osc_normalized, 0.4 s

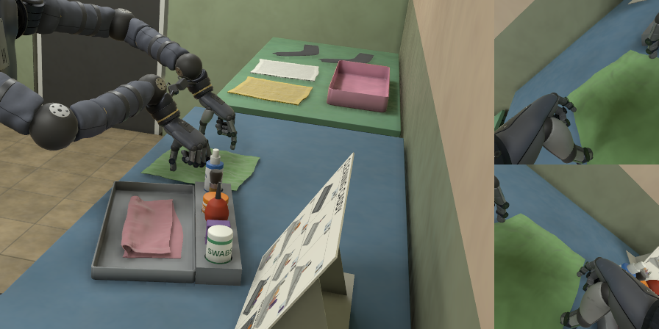R 586 88 33, 0 4 -100, 100 -8 0, 51, tips 15 2 124, 15 92 125, 7 43 74, -10 40 66, -21 39 59. L 603 305 34, -1 -4 -100, -100 8 0, 51, tips 15 -2 124, 15 -92 125, 6 -43 74, -10 -40 66, -22 -39 60. Base. Camera 942 -1391 669, -13 92 -37, 98 18 9

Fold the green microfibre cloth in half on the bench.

[0.001, -0.006, -0.121, 0.000, 0.000, 0.000, -0.07, 0.000, 0.000, 0.000, 0.000, 0.000, 0.000, 0.000, 0.000, 0.000, 0.000, 0.000, 0.000, 0.000, 0.000, 0.000, 0.001, 0.002, -0.117, 0.000, 0.000, 0.000, -0.07, 0.000, 0.000, 0.000, 0.000, 0.000, 0.000, 0.000, 0.000, 0.000, 0.000, 0.000, 0.000, 0.000, 0.000, 0.000, 0.000, 0.000, 0.000]
